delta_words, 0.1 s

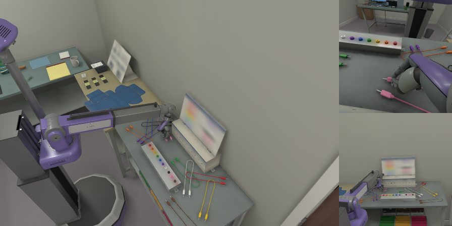R -68 1369 1128, 29 85 -43, -93 16 -32, 0, tips 14 43 119, 17 54 120, 6 34 77, -8 30 69, -17 31 61. Base. Camera 1392, -2 70 71, 100 3 0

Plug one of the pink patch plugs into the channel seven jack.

R down 1 tipaway 0t503511499i501494498m500500503r499500502l500501504 B500500500
